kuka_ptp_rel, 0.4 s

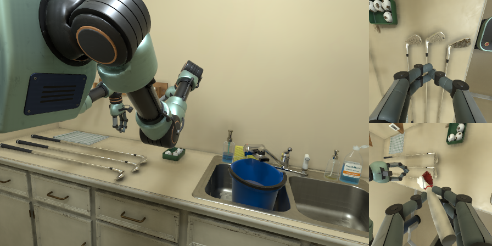R joints 41 -3 86 33 -107 99, 632 -85 336, 23 56 -79, 22 -82 -52, 6, tips 0 -13 144, 12 11 146, -12 9 146. L joints 45 -8 63 -6 -95 4, 684 173 220, 24 -1 -97, -97 0 -24, 0, tips 0 4 144, 12 -4 146, -12 -4 146. Torso joints 938. Base. Camera -243 -469 510, 93 30 -21, 32 -95 6

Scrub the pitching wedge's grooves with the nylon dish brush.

R: PTP_REL {A1 0.18, A2 0.29, A3 -0.45, A4 0.23, A5 0.13, A6 -0.12}
R: GRIP(0.0)
L: PTP_REL {A1 0.18, A2 -0.22, A3 -0.38, A4 -0.26, A5 0.14, A6 0.11}
SET_base({forward -35.4, left 66.6, turn_left 0.10})
